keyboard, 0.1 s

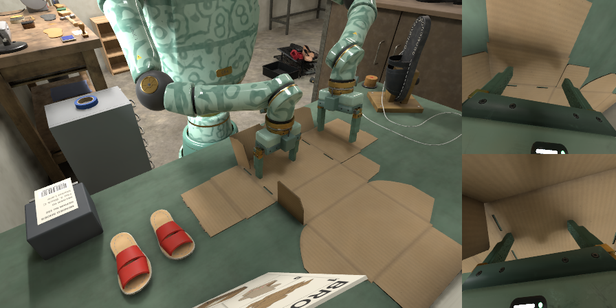R 101 487 551, 0 100 0, 83 0 56, 109. L 287 456 650, 3 98 -20, 55 -18 -81, 100. Base. Camera 502, -3 63 78, 100 5 0

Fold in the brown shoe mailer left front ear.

L> d1 w20 l2 x1
